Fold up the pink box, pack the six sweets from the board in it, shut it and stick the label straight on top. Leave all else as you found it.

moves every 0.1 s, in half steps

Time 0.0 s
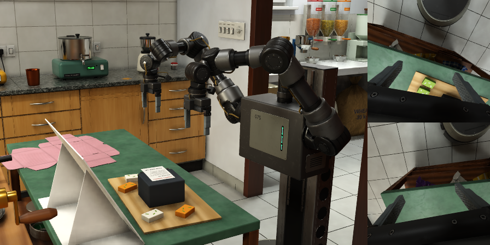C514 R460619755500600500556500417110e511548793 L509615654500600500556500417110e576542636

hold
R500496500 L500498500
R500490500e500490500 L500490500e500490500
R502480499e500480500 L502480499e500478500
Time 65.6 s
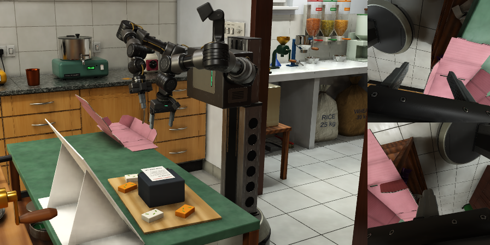C514 R447630809517594470587500550000e419539884 L472635739488597521412500453084e528550690

hold
hold
hold
hold
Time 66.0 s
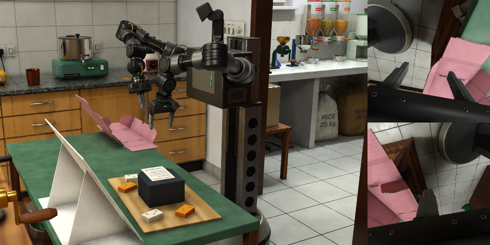C514 R447630808517594470587500550000e419539884 L471635739488597521412500453084e528550690

hold
hold
hold
hold
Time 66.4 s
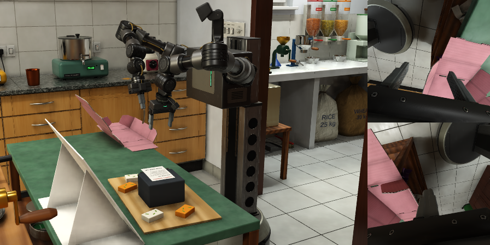C514 R446630808517594470587500550000e419539884 L471636739489597521412500453084e528550690

R500496500 L500496500
R500484500e500484500 L500484500e500484500
R500466500e500466500 L500466500e500466500
R500452500e500452500 L500450500e500452500
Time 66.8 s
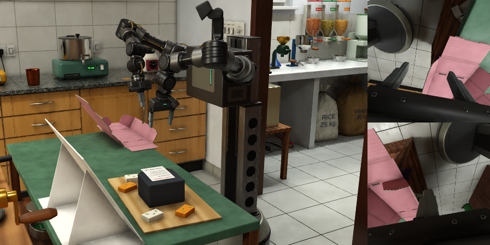C514 R446628808517594470587500550000e419535884 L471633739489597521412500453084e528547690

R503444501e503448501 L503444501e503448501
R501446502e503450503 L500448500e503450501
R500454500e501456502 L500456500e500456500
R500458500e500458500 L500458500e500458500
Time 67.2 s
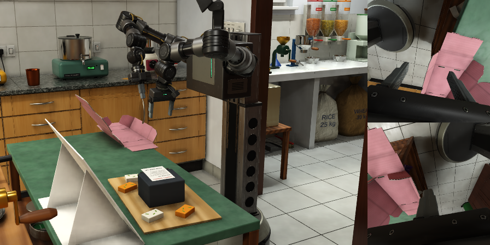C514 R447616809517594470587500550000e419525885 L471621739488597521412500453084e528537690

R500460500e499460498 L500458500e500460500
R500466500e497464497 L500466500e497464499
Re496478495 Le496478499
L500496500
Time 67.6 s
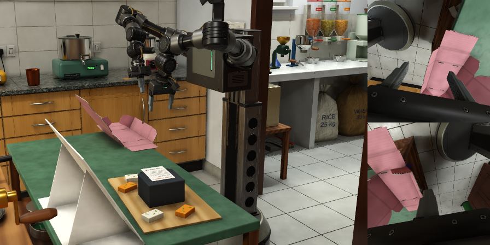C514 R447609808517594470587500550000e419518884 L471615739488597521412500453084e528530690

R500502500
hold
hold
hold
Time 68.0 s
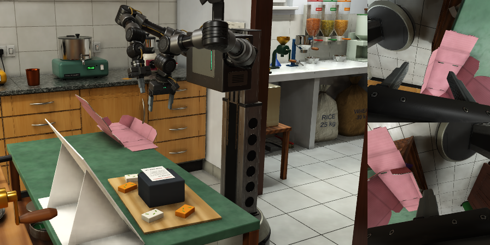C514 R447610808517594470587500550000e419518884 L471615739489597521412500453084e528530690

R488524466508500506540
R476550430516500509540
R471566410521502512540
R471566409521502512540 L496508493500500500526
